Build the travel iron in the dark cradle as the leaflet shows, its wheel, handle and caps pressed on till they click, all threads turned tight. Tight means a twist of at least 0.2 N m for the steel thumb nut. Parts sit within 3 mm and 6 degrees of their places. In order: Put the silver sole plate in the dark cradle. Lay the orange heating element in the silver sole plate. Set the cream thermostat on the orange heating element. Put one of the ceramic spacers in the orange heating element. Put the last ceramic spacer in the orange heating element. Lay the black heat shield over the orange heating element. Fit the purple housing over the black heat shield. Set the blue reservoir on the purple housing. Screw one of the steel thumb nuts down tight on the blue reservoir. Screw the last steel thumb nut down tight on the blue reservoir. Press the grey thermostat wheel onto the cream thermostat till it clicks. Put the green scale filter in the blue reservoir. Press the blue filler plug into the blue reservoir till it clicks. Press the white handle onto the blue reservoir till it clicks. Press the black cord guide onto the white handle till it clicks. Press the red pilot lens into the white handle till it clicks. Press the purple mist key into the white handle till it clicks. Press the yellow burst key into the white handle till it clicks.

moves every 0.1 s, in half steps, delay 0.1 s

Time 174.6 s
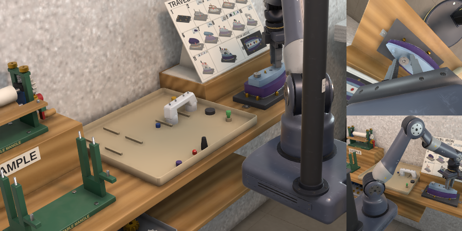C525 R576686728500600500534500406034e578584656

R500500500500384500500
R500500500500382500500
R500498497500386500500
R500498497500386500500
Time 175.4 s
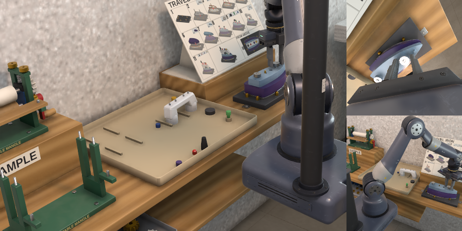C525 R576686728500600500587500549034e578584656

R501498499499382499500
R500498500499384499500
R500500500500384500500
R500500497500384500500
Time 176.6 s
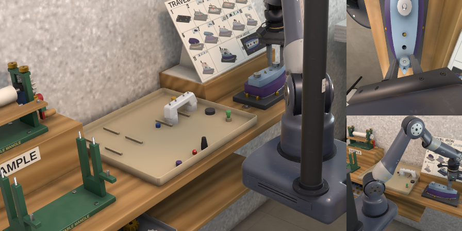C525 R576686728500600500410500544034e578584656

R499500499500502500483
hold
R500498500500500500500
hold
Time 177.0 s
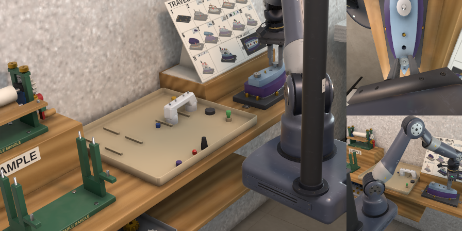C525 R575686728500600500411500545024e578584656

R501498499500508500500
R501498499500548500492
R501498499500592500500
R501498499500610500500
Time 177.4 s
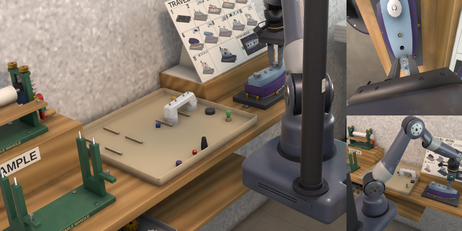C525 R575686728500600500424500565023e578584656

R501498499500616500500
R501498499500618500500
R503498497500618500500
R503498497500616500500
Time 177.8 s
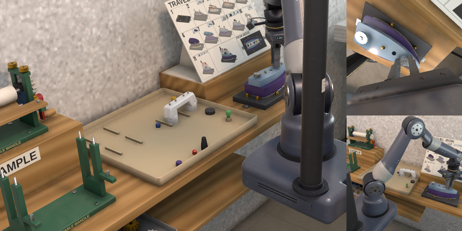C525 R575687728500600500501500600023e578584656

R501498496500616500500
R501500496499616499500
R501500496499614499500
R501500496500616497500
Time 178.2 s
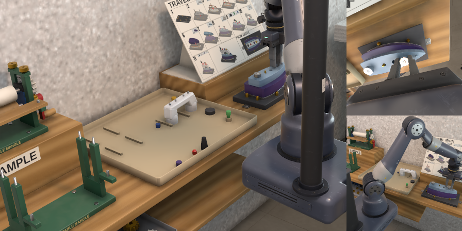C525 R575687729499600500577501564023e578584656

R501498493501618499500
R501498493500618500500
R500500494500616500500
R500500494500616500500
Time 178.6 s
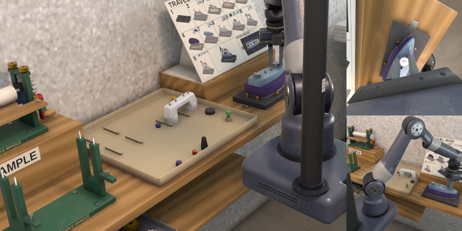C525 R576687729500600500598500482023e578584656

R498500493499616501500
R497498494499616501500
R497498494500618500500
R497498494500618500500
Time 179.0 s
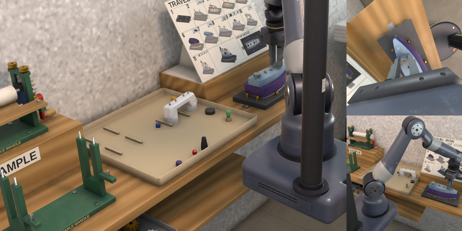C525 R576687729500600500549500413023e578584656

R497500494501616501500
R499500496501616501500
R497500497501616501500
R497498497500614500500
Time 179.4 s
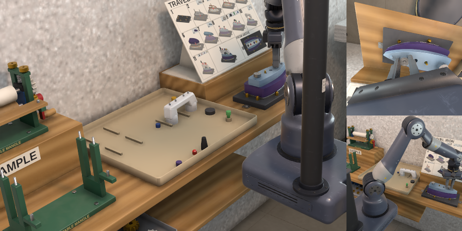C525 R576687728500600500465500406023e578584656

R497498497500608500500
R497498497501570501500
R499498499
R499498499500504500500
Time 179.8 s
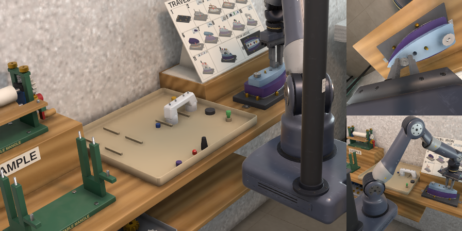C525 R576687728500600500417500445023e578584656

hold
hold
R499498499500500500510
hold
hold
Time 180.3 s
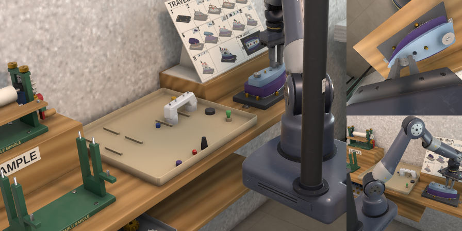C525 R576687728500600500416500445026e578584656

hold
R501500499500490500500
R501500499500450500500
R500500497500408500500
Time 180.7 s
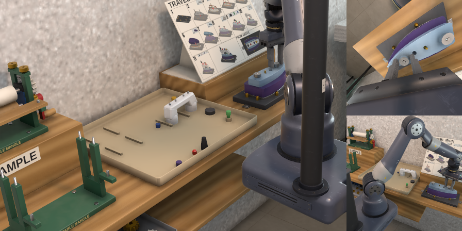C525 R576687728500600500418500443033e578584656

R499498499500388500500
R500498500500386500500
R501498499500384500500
R501500499500384500500
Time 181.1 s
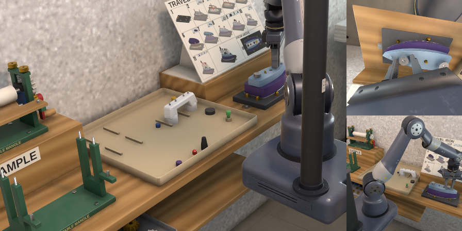C525 R575687728500600500480500402033e578584656

R500500500500386500500
R499498499499386501500
R500498497499384501500
R501500499500384500500
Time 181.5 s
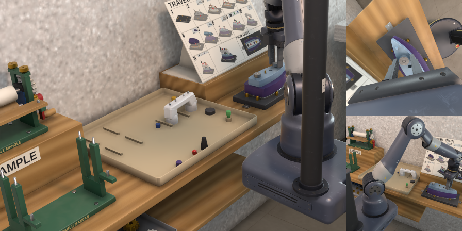C525 R575687728500600500562500422033e578584656

R501500499500384500500
R500498500500384500500
R500498500500384500500
R500500497500384500500
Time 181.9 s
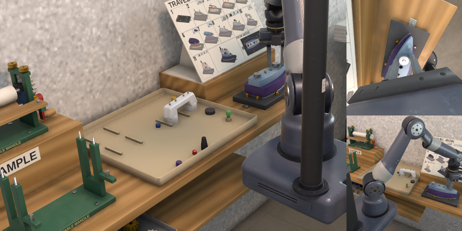C525 R576687728499600500600501498033e578584656

R500500497500384500500
R501498499500384500500
R500498500500384500500
R501498499500384500500
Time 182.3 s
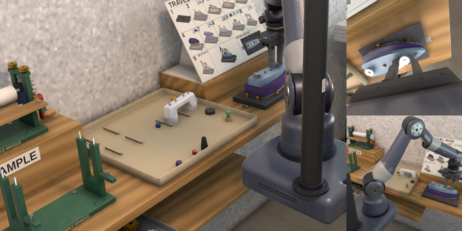C525 R576687728500600500566500575033e578584656

R500500497500382500500
R501500499500384500500
R500498500500382500500
R500498500500384500500
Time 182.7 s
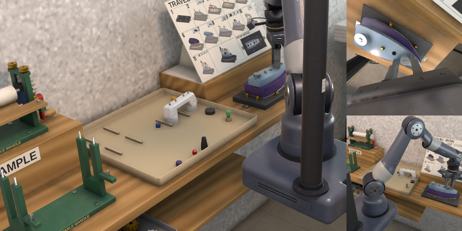C525 R576687728500600500485500599033e578584656

R499500499500384500500
R500500497500392500500
R501498499500432500500
R501498499500478500500
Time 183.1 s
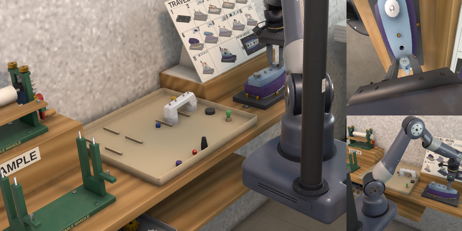C525 R575687728500600500415500553033e578584656

hold
hold
R500498500500500500483
hold
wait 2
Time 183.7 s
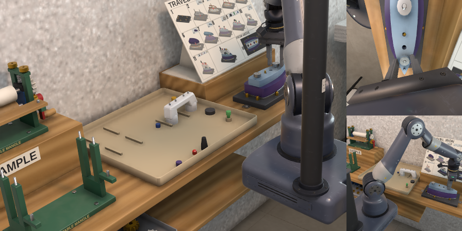C525 R576687728500600500410500544033e578584656

hold
hold
R500500497500508500500
R500500497500548500500
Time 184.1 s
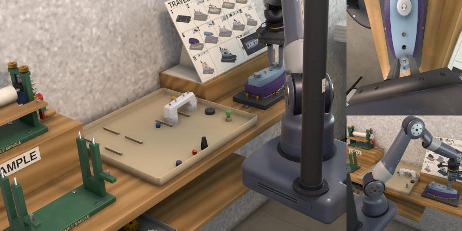C525 R576687728500600500410500545025e578584656

R500500497500592500500
R501500499501612499500
R501500499501614499500
R500500497500616500500
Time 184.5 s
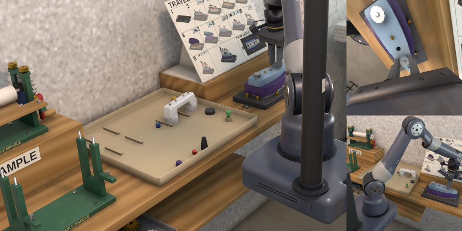C525 R575687728500600500449500586025e578584656

R500500497500616500500
R501500496500618500500
R501500496501616499500
R501500496501618499500
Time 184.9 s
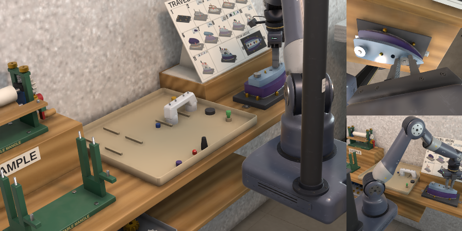C525 R575687728500600499532501595025e578584656

R501500496500616500500
R501500496500616500500
R500500494500618500500
R500500494500618500500
